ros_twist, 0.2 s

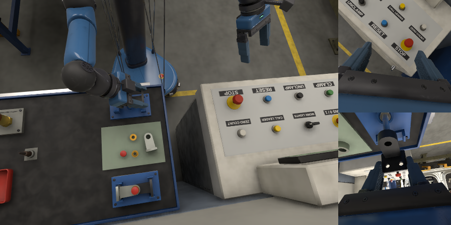R 499 -147 91, 17 62 -76, -97 26 0, 50. L 511 244 193, 61 22 -76, 34 -94 0, 94. Base. Camera 721 -206 676, -23 20 -95, 39 92 10

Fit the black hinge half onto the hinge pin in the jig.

right_twist: {linear: {x: -0.001, y: 0.001, z: -0.024}, angular: {x: 0.00, y: 0.00, z: 0.00}}
right_gripper: {position: 0.040}
left_twist: {linear: {x: 0.000, y: 0.000, z: 0.000}, angular: {x: 0.00, y: 0.00, z: 0.00}}
left_gripper: {position: 0.094}
cmd_vel: {linear: {x: 0.000, y: 0.000}, angular: {z: 0.00}}
